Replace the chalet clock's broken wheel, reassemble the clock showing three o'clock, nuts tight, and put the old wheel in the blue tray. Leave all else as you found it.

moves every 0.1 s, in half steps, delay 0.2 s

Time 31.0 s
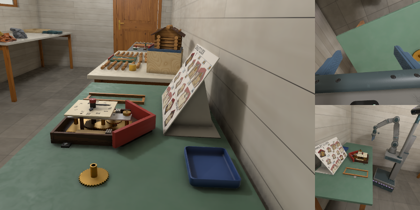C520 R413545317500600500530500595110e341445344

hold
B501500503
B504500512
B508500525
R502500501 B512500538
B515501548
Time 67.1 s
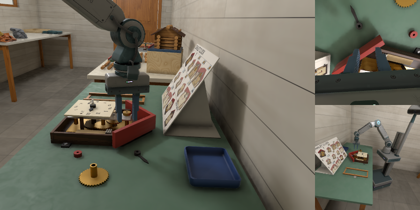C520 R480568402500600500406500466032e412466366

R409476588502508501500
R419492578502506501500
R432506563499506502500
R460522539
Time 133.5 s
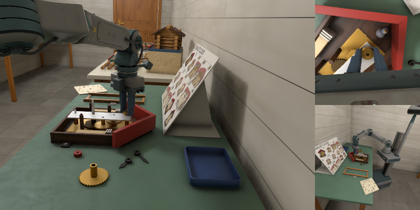C520 R478577430500600500576500435024e437505354

hold
R500496497500502500515
hold
hold
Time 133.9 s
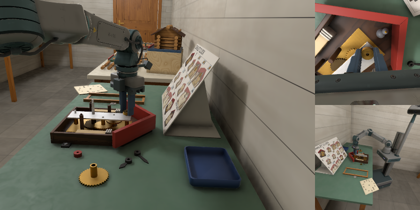C520 R478577430500600500577500436024e437505354

hold
R499502502500526500500
R499502502500572500500
R499500502499602502500e492478509
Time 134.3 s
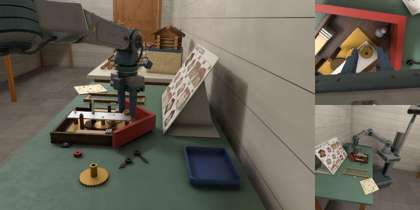C520 R479577430500600500577500436039e437504354

R500498500500612503500
R500500500500614500500
R500500500500614500500e489474512
R499500502499614502500
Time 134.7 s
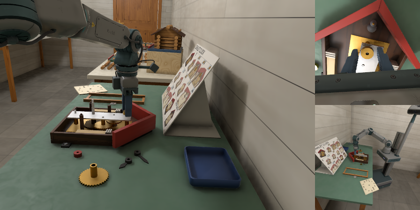C520 R478577430500600500521500402039e435500356

R500500500499614502500e490476515
R500498500500614500500
R498500499500614500500
R500500500499614502500e489476519
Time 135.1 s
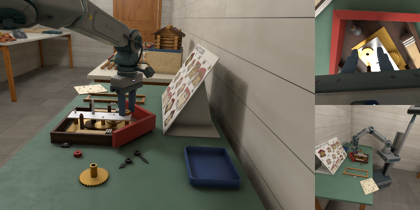C520 R478577430500600500448500414039e433494359

R499500502499614502500
R500500500500614500500
R500498500500614500500
R500498500500614500500e486478522
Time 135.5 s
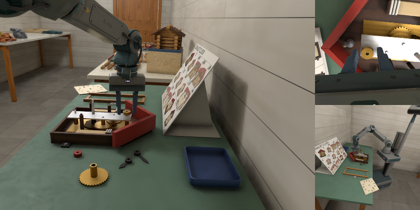C520 R478577430500600500400500494039e430488363

R500500500499614502500
R500500500500614503500
R500500500500614500500
R498500499500614500500e485480524
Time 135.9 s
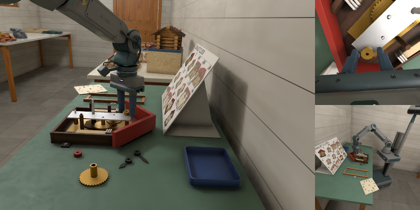C520 R478577430500600499430500571039e427483369

R500500500500614500500
R500500500500614500500
R499498502500614500500
R500500500500588500461e490490520
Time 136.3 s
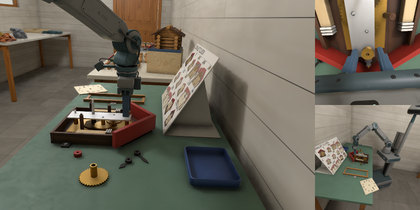C520 R478577430500600500497500600039e423478375

R501500498500542500500
hold
R500500500500500500500
R500500500500474500500
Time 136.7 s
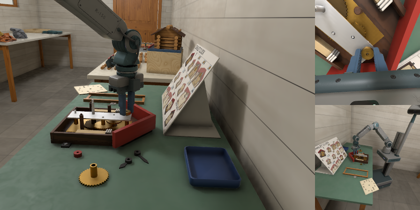C520 R478577430500600500563500577025e420476379

R500500500500428500500
R500500500500396500500
R500500500500388500500e519520466
R500500500500386500500
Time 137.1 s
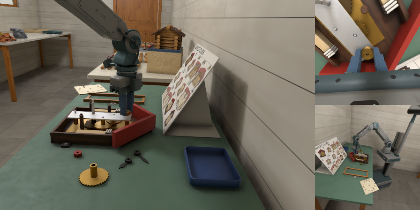C520 R478577430500600500544500590024e421476378

R500500500500386500500
R500500500501386498500
R500500500501386498500e516524469
R500500500500386500500
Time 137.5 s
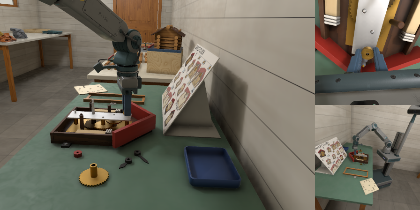C520 R478577430500600499461501592024e425481371

R500500500500386500500
R500498500501386498500e518526473
R500498500501386498500
R500498500501386498500
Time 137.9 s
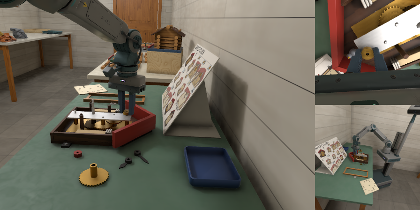C520 R478577430500600499405500531024e428486366

R500498500501386498500e514528478
R500498500501386498500
R500498500503386500500
R500498500503386500500e511528481
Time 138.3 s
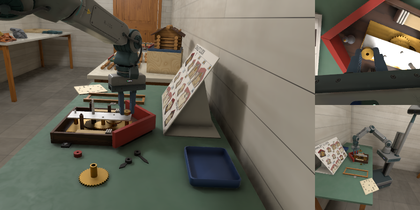C520 R478577430500600499409500458024e432492361

R500498500501386498500
R500498500501386498500e512530484
R498498499501386498500
R498498499503386500500
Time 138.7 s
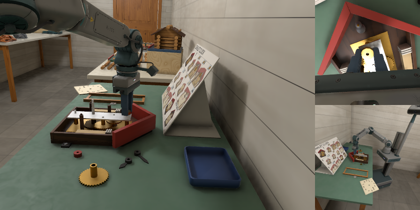C520 R478577430500600499482499402024e434497357

R498498499503386500500e509528487
R498498499500410500500
R500498497500456500500
hold
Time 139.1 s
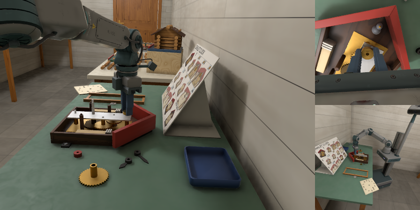C520 R478577430500600500563499422024e436503355

hold
R500498497500502500515
hold
hold
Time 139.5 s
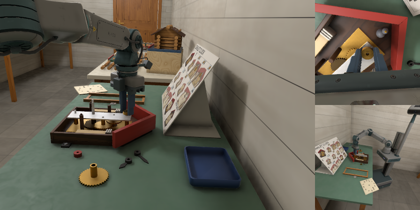C520 R478577430500600500577500436024e437504354

hold
R499500502500508500500
R499500502500546500500
R499500502500588500500e495484506
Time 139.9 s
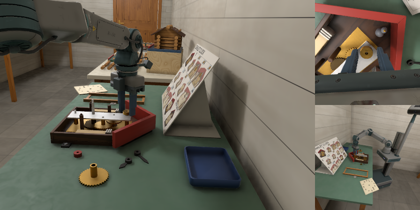C520 R478577430500600500576500435039e437504354

R500500500502608501500
R500500500500612503500
R500500500499614502500e491474513
R500500500499614502500
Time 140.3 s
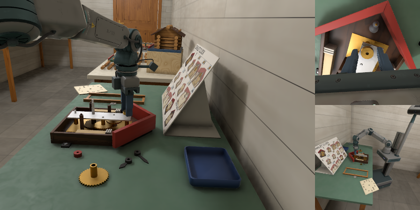C520 R478577430500600500532500405039e435501355

R500500500500612500500e489474512
R500498500500612500500
R499500502499612502500
R500500500499612502500e489476519
